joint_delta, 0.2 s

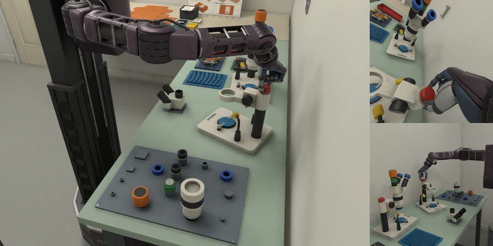R joints 91 28 -93 61 110 -57 -30, 626 -74 211, -3 -2 -100, 52 85 -3, 15, tips 9 20 105, 16 58 106, 6 38 58, -8 35 52, -19 34 47. Torso joints 690. Base. Camera 619 -914 651, -23 78 -59, 96 29 0

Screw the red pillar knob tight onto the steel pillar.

R501501499502499500502485t506506499i497495498m500500499l500500500 B500500500
